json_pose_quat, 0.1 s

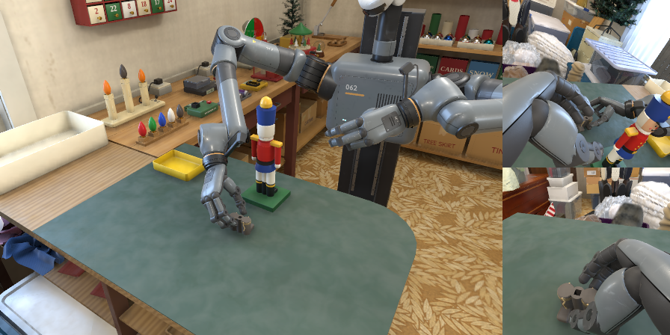R 637 -218 41, 4 62 -78, 100 -7 -1, 37, tips 17 20 123, 26 73 124, 6 73 125, -13 40 67. L 493 -21 245, -20 -82 -53, -97 24 -1, 36, tips 17 -20 123, 26 -73 125, 6 -73 124, -13 -41 66. Camera 1259 127 604, -77 -38 -51, -43 90 -1
{"right": {"position": [0.637, -0.218, 0.041], "rotation": [0.227, -0.691, -0.643, -0.239], "gripper": 0.037, "thumb": [0.017, 0.020, 0.123], "index": [0.026, 0.073, 0.124], "middle": [0.006, 0.073, 0.125], "ring": [-0.013, 0.040, 0.067]}, "left": {"position": [0.493, -0.021, 0.245], "rotation": [0.379, 0.538, -0.691, 0.300], "gripper": 0.036, "thumb": [0.017, -0.020, 0.123], "index": [0.026, -0.073, 0.125], "middle": [0.006, -0.073, 0.124], "ring": [-0.013, -0.041, 0.066]}}

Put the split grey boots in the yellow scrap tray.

{"right": {"position": [0.637, -0.213, 0.034], "rotation": [0.229, -0.687, -0.648, -0.237], "gripper": 0.032, "thumb": [0.017, 0.023, 0.123], "index": [0.026, 0.070, 0.124], "middle": [0.006, 0.069, 0.125]}, "left": {"thumb": [0.017, -0.020, 0.124]}}
